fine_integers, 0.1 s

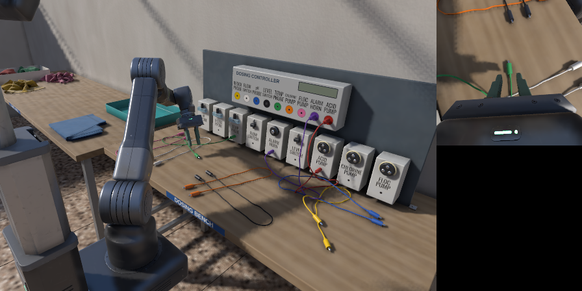R 547 278 58, -17 -49 -86, -95 32 0, 30. Base. Camera -241 -637 615, 65 63 -43, 70 -71 1
54730,27761,5751,15501,-21697,4289,3045,0,0,0

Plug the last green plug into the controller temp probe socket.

54512,27118,4754,15694,-21563,4346,3045,-8,2,0
